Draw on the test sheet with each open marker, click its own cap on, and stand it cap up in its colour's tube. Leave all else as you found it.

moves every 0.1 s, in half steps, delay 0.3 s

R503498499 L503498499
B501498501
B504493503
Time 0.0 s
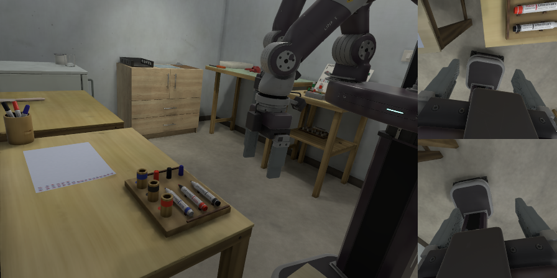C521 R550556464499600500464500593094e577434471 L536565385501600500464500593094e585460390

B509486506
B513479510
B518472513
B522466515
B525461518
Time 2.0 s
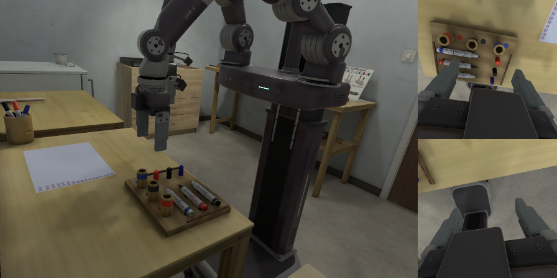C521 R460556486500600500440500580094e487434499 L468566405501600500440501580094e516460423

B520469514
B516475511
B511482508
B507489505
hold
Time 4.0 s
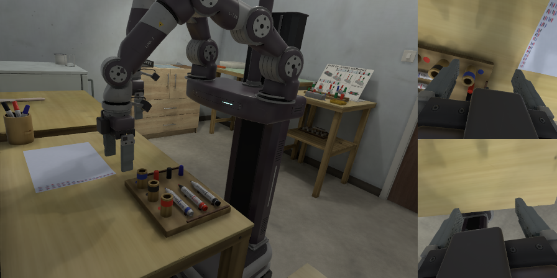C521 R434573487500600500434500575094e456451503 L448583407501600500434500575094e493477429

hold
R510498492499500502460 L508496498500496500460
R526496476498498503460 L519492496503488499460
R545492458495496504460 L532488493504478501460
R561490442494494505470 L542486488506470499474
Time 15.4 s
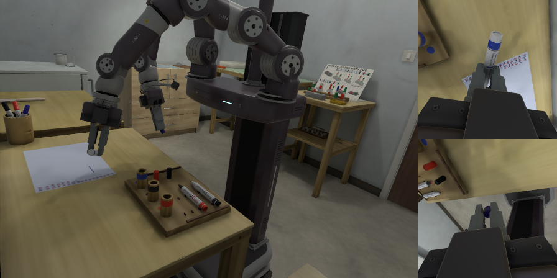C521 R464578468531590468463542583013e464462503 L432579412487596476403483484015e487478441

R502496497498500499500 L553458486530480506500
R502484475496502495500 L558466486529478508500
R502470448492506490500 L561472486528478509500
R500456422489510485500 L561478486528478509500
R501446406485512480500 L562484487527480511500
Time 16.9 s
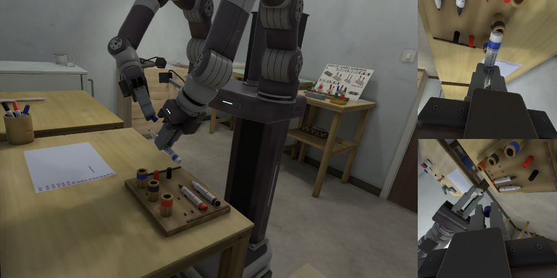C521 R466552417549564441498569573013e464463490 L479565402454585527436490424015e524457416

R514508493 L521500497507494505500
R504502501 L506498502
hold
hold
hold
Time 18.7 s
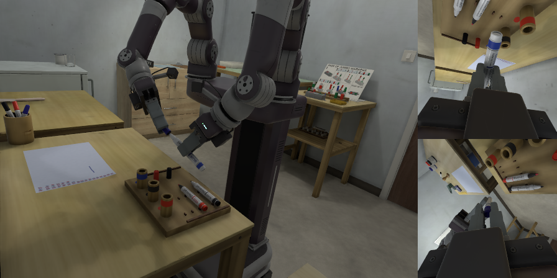C521 R476557407550561438501571570013e468468482 L491566400443576531448495415015e535460408

R518510491
R516508494
R515508496 L495494507502500501500
R515506496 L494494508
hold
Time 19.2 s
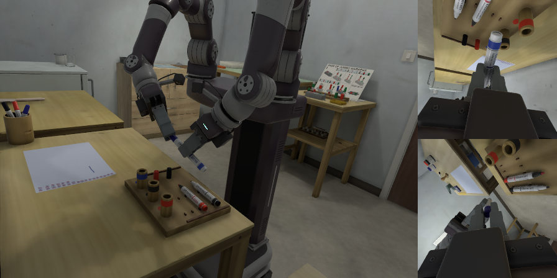C521 R481559404549561438501571570013e470471480 L492566399443577530448495415015e536460408

R506502502
R498498506
R494494508
R492494509
hold
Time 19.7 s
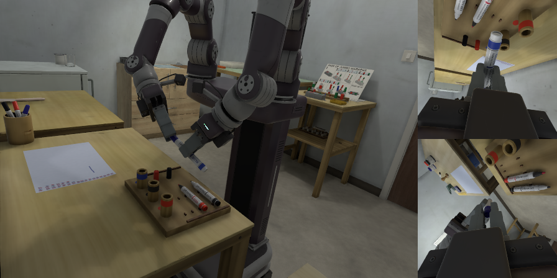C521 R481560404549561438501571570013e471471480 L492566399444577530448496415015e536459408

R497496505
hold
hold
L502498501500500500513
hold
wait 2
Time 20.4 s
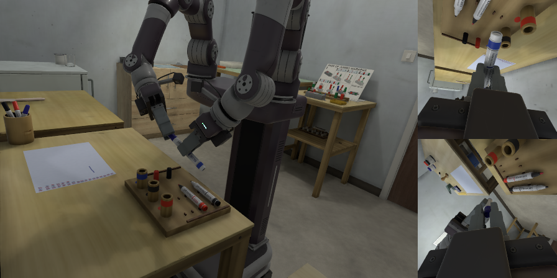C521 R480559405549561438501571570013e470470480 L491566400443576531448496415015e535459409

R498496503501498503500 L508488498
R494496505502492511500 L523472491
R489494505505488521500 L533474486496506495500
R487492505505484528500 L535494485490514486500
R483492508506480531500 L529518486485520480500
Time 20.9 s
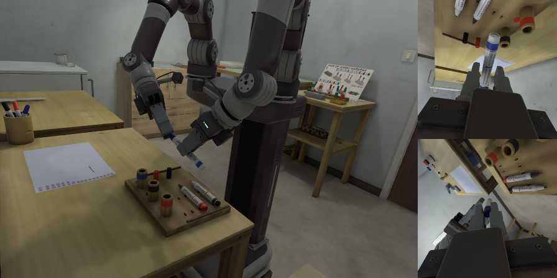C521 R479559405549562439499571571013e470470480 L492565399443576531448496415028e536459409

R482492509507480532500 L520538492484522477500
R481492506506480533500 L515548496484522477500
R481490506506480533500 L514550497482522476500
R483490508507480532500 L514548497482522476500
R480490508507482532500 L514546497484520477500
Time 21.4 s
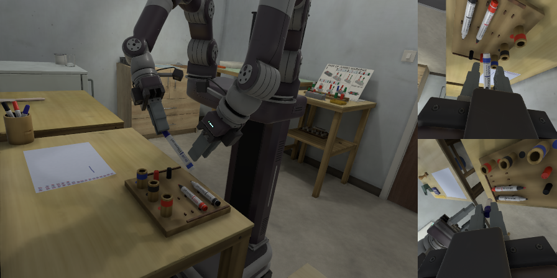C521 R475557406540577450469563572013e472465481 L500568395459586530436496424028e537457409

R480490508506482533500 L512538496485518480500
R481490506506480533500 L508528498489514485500
R481490506507480532500 L506516499492508490500
R481490506507480532500
R478490507506480533500
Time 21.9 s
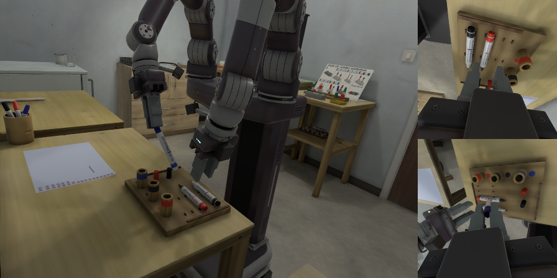C521 R470555407523589461440545567013e475460481 L503580394482596523422500437028e529462407

R478488507506480533500
R481492506507482532500
R484502506507482532500
R488510507507484529500
R494514505504488522500
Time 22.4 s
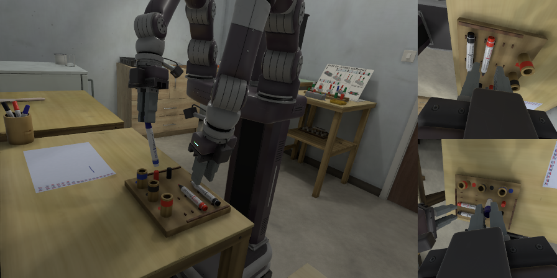C521 R465553408504595468421522556013e479457480 L504582393485597521421501439028e527463407

R498512503503492514500
hold
hold
hold
R499504504
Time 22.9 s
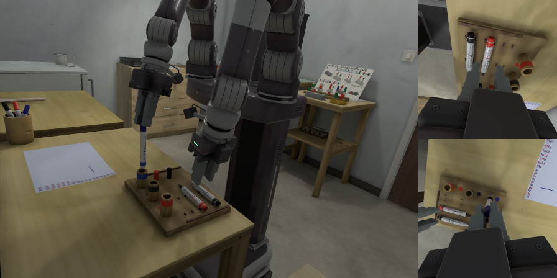C521 R462555408486595472411501546013e482458479 L504582393485597521421501439028e527463407

R499512502499500502500
R499518502
R501522503
R499532504
R501540503
R501540503
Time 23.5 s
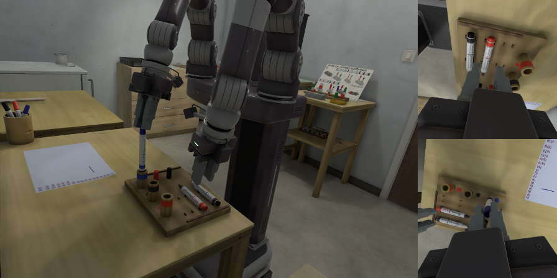C521 R462558408486595472411500546013e482460477 L504582393485597521421501439028e527463407

R501536503
R501524503
R501514503
R501506503
hold
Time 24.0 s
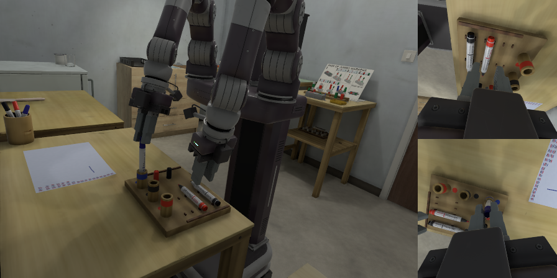C521 R462567408486595472411500546013e481465474 L504582393485597521421501439028e527463407

hold
R501498503500500500521
hold
hold
hold
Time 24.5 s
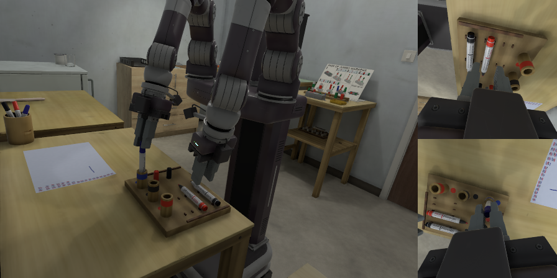C521 R462570408485595472411500546013e481466473 L504582393485597521421501439028e527463407

R501496506 L498500506
R512492525 L485508521
R523496545 L475514536499502502500
R529526546498504499500 L472516541
R528560536500510500500 L475512536
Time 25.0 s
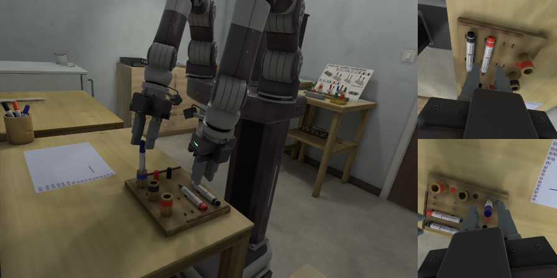C521 R462570409486595472411500546034e481466473 L503582394485597521421501439028e527463407

R524566521500510500500 L485508521
R517548511500506500500
R510524507
L501496503
hold
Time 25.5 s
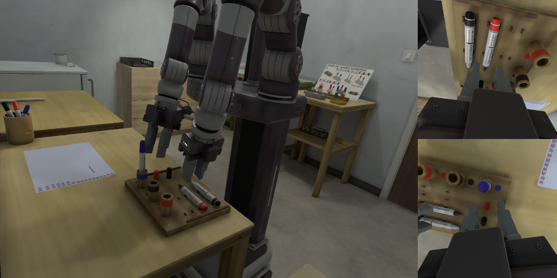C521 R469580418484595472414500551034e485469474 L498586402485597521420501440028e521466410

hold
R499520502 L499518502
R502540501500502500500 L499540502
R502550501 L499550504
R502548501 L501548503500500500500
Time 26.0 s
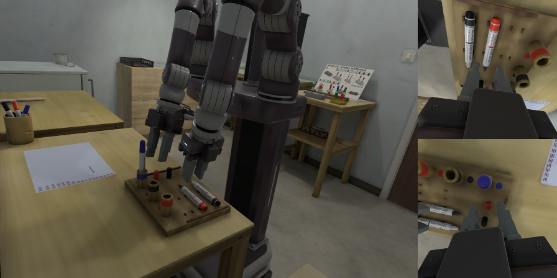C521 R470583418484595473414500551034e485471474 L497586402485597521420501440028e521465410

R501538503 L501540503
R501526503 L501528503
R499512502 L502512504
R501504503
hold
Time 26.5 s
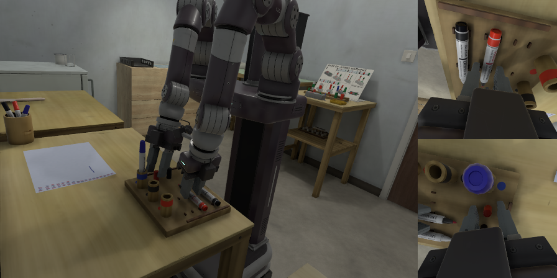C521 R470595418484595473415500552034e485481471 L497598402485596522420501440028e518476406

hold
R499498502497500501466 L499498502500500500472
hold
R501498503500500500500
hold
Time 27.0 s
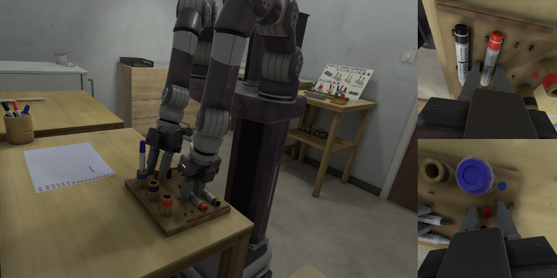C521 R470596418484595473415500552032e485483470 L498599402485597521420501440022e517477406

R499494504
R494472508
R489446517502502501500 L501494503
R475434541509508501500 L499472502
R463432562516516501500 L495444504
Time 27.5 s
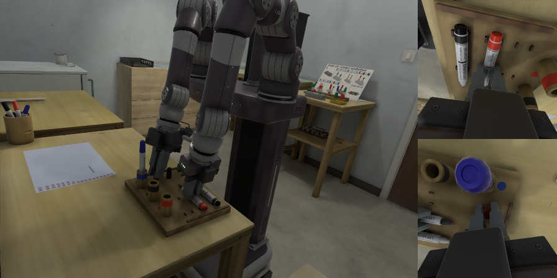C521 R470595418484595473415500552013e485483471 L497599402485596522420501440014e517477406

R463442569521524502500 L479422510493506500500
R471454567523528501500 L461410515488510499500
R479464570522530496500 L449408518485514497500
R487472573515528489500 L443410519485514497500
R495484564504522483500 L439412522482516498500
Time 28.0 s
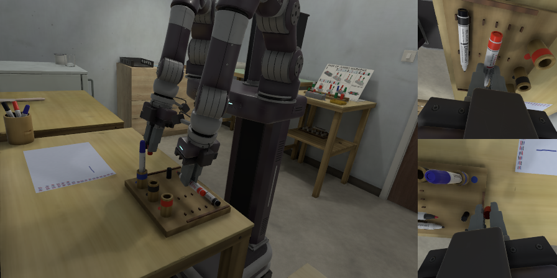C521 R463581429481597483421495560013e483468477 L495589402485597519419499441014e518468410

R502496550496516481500 L434416523481516499500
R506502538491512482500 L424428526479516498500
R506504531491508484500 L415442529479516498500
R506504526492506487500 L406464531479518498500
R504502522493506488500 L401484532478518500500
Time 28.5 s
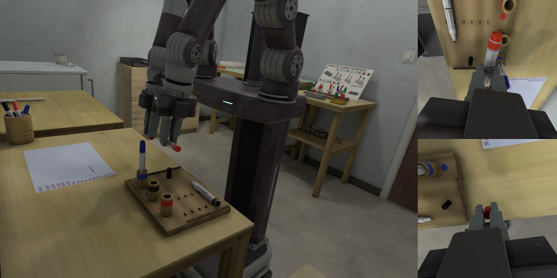C521 R460575446491599494435499576013e479460484 L478564407489599503412492454014e517452428

R505500521493506488500 L398506532480516501500
R505500521493504488500 L400520533480516501500
R504502522492504490500 L403530533482516502500
R506502523492506490500 L405536532482516502500
R506500523493506488500e493506524 L409544530483516500500
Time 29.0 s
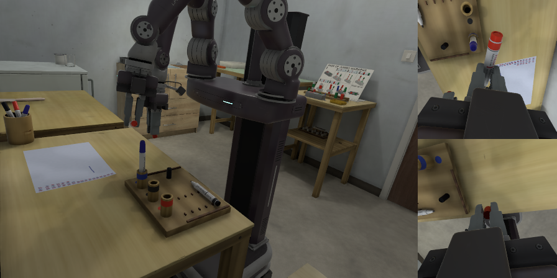C521 R461576451501599488440510579013e475458489 L455558414491599488406487469014e507454440

R508500524493506486500e489502524 L413554528481516499500
R508502524491508484500 L421566524480516501500
R508502527491508484500 L429574522480516501500
R508502534490508483500 L442582518482516502500
R510504538486510481500 L451586515482514502500
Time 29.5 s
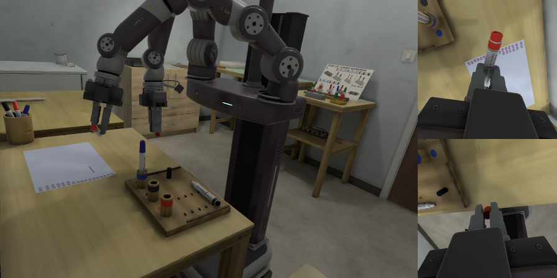C521 R462577458512597479447524582013e473459496 L427571422489595471402485487014e490472448

R508504534488510482500 L463572511486512503500
R506502526491506484500e482506516 L477550506490510500500
R505500513496504492500e485500504 L489526502
Re494500501 L498510499
R504498501500500500500
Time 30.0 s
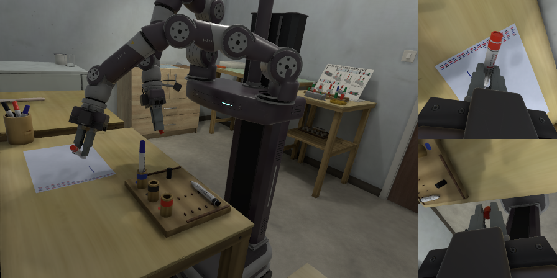C521 R463578467525591468459540582013e471463506 L413590426485590458401484501014e479497455

hold
hold
hold
hold
R504500498 L504498498
L505498496
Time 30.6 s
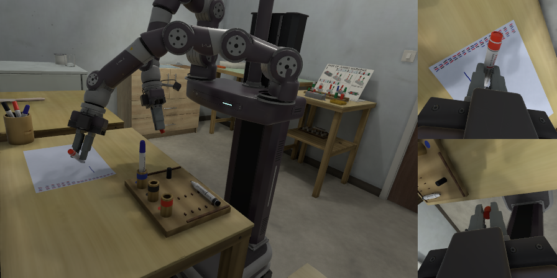C521 R464578468527590466461542582013e469463507 L412593426485589457401484503014e478502455

hold
hold
hold
L503508502
L506516502
L507518497
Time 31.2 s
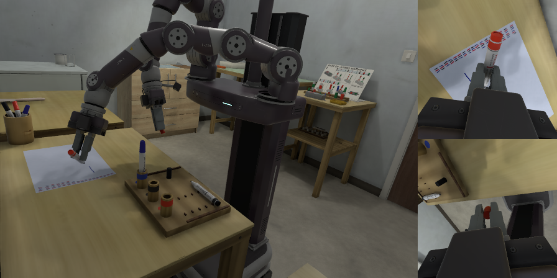C521 R464578468527590466461542582013e469463507 L413593426485589457401485503014e478502455

L510512492
L517506482
L527504470
L533504462
L531502461
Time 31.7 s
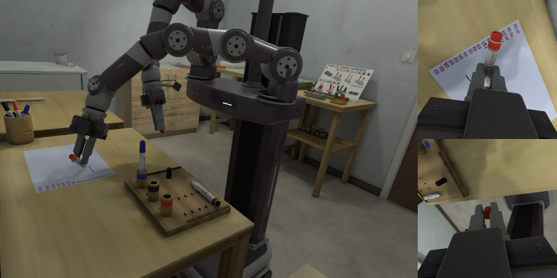C521 R464578468526590466461542582013e469463507 L413596425484589458401484503014e478503454

L529500464
L528496466
L521484476
L513470485500498500500
L512452489509492501500
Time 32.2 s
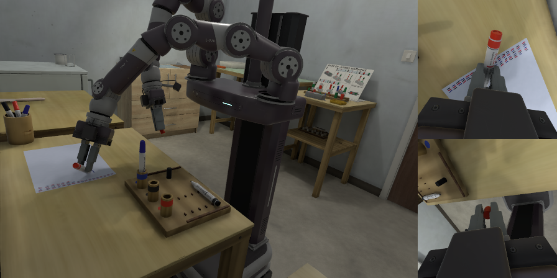C521 R464578468527590466461542582013e469463507 L421597416485589458401484503015e480498449

L518442491518488502500
L527436489525484502500
L534436489528482502500
L541436489528480502500
L545436487528480502500
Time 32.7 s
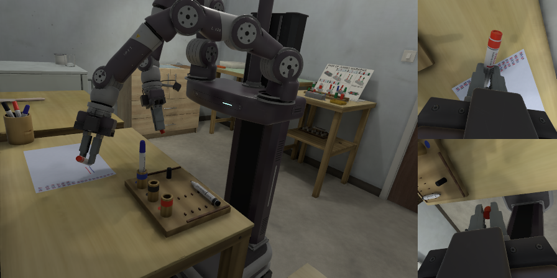C521 R464578468527590466461542582013e469463507 L425586412486592464402483496015e483488445

L548438487529480503500
L552438487529480503500
L557442488531480504500
R501496496e502500501 L559448487532478507500e547448467
R501484474496502495500e497498493 L562460487530478509500e526472479
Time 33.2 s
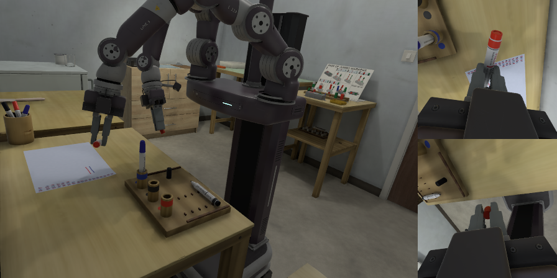C521 R464578468527590466461542582013e469463507 L436570409487598486405484474015e493472437

R502470448493506488500e497498493 L564470488528478509500e549462471
R501456423488508482500e493496478 L566482489527478511500e528482483
R501444406486510478500e493494486 L566488489525478512500e546474471
R501442399484512477500 L566500489524478514500
R501440399482512476500 L563504490521478515500
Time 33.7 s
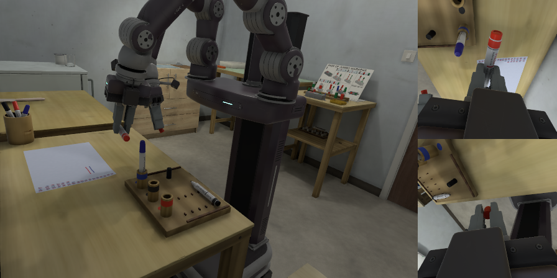C521 R464574460531588463466546582013e469463506 L452560406480598508414486452015e506459430

R499438398482512476500 L563510492520480514500
R499438398484512474500 L563512492520480514500
R505442397482512476500 L566512492520478514500
R511452399483512479500e489514456 L570514490521478515500e526502484
R530476414487508484500 L573514489523478516500
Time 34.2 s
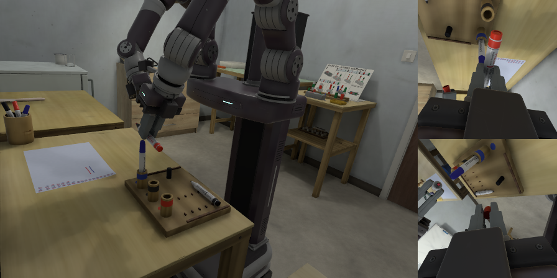C521 R464559433543574449485562577013e467463499 L469561403464591522427488433015e518454422

R545502431492506490500 L571514488522478517500
R542514456 L559512492518482512500
R532514478497502498500 L541508497512486508500
R516506491 L522504500
L506500502502498501500
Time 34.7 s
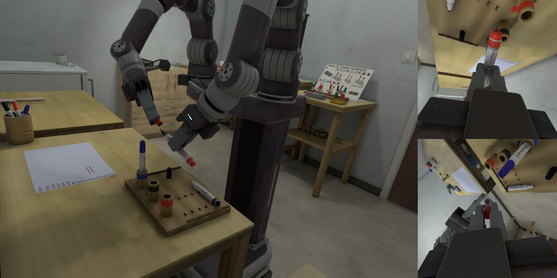C521 R471553410550562439500570572013e467467488 L487565400446579530444493417015e531457412

hold
hold
L501498503
hold
R499498504 L499498504
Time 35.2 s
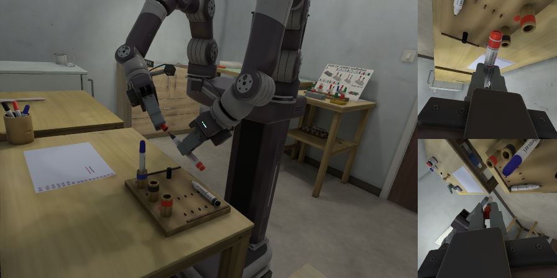C521 R474555408550561438501571571013e468469486 L491566400443576531448495415015e535459409

R498498506 L498498506
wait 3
R506502502 L501498503
R510506500
R516508494
R521510490499500502500
